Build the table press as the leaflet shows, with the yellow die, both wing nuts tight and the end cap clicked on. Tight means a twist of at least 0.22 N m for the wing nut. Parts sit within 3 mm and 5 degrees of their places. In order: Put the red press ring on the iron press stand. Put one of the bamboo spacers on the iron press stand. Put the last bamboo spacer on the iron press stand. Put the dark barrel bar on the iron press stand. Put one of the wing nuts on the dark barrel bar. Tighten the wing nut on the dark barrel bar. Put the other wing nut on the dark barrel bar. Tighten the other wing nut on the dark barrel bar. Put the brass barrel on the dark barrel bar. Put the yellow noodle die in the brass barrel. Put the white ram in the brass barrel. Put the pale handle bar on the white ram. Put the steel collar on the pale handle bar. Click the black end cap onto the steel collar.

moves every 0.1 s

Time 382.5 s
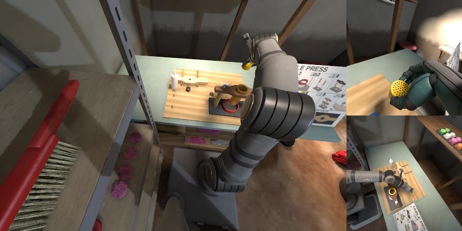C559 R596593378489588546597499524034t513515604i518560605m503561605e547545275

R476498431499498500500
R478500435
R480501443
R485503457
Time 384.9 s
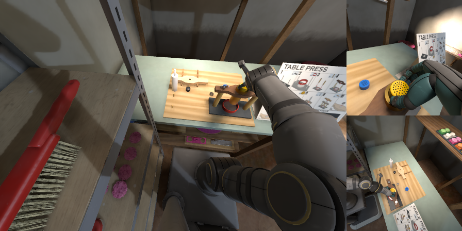C559 R585599349489587547597498526034t514515605i518560605m503561605e546544244

Rt500507499i500495499m500497499
Rt500499500i500499500m500499500
Ri500501500m500501500
Rt500499500i500502500m500502500
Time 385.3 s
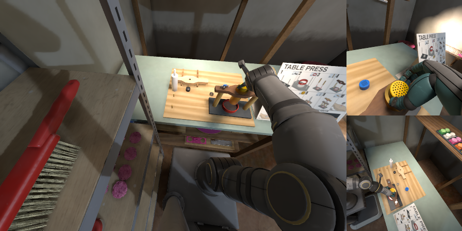C559 R585599349489587547597498526037t513512605i518561605m503561605e546544244

Rt500499500i500503500m500503500
Rt500498500i500503500m500503500
Rt500493500i500509500m500509500
Ri500510500m500510500
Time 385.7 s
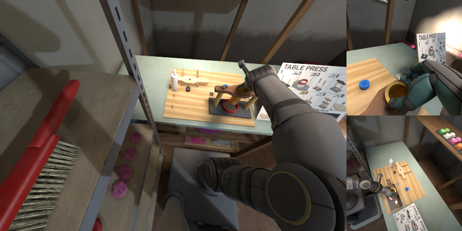C559 R585599349489587547597498526047t513509605i518568606m503568606e546544244

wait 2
Ri500501500
hold
Rt499500500
hold
R501496499
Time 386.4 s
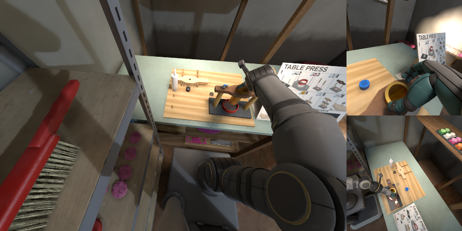C559 R585599349489587547597498526056t513505605i518573605m503573605e546544244

R500489497
R495484498500499500500
R486483501501498501500
R472488507501496501500
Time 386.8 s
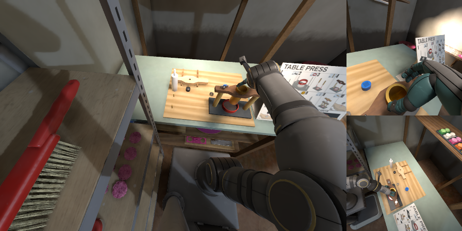C559 R583594349488587548596498527056t512505605i518573605m503573605e546545242

R459494514501495501500
R447499520501493501500
R440502524502492502500
R437503525502492502500
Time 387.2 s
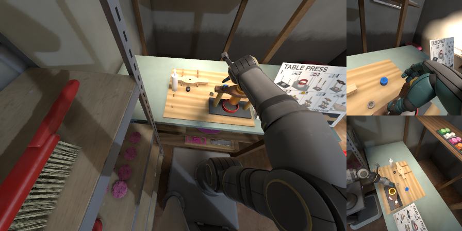C559 R565594355483586548594499534056t512505605i518573605m503573605e545544243

R436503526502492502500
R435503526502492502500
R435505526502492502500
R435507525502492502500
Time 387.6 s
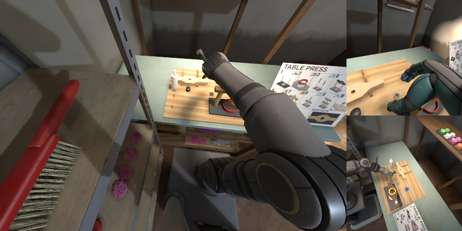C559 R543595364478585548590499543056t512505605i518573605m503573605e544543251

R436510525502493502500
R437515525502494502500
R438519524502494502500
R441522523
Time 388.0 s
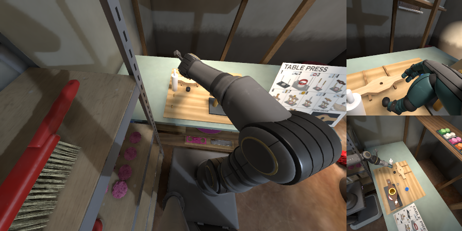C559 R521600372473583548587500549056t512505605i518573605m503573605e541543262

R447523521501496501500
R456521517501497501500
R468517513
R481510508
